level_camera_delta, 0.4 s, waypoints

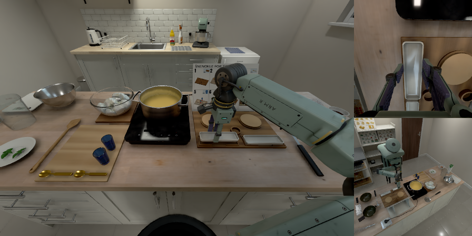R 158 398 372, 0 100 0, 0 0 100, 44. Base. Head 0 40. Camera 457, 0 64 77, 100 0 0

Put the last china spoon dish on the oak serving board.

R501506500504500499491 B500500500
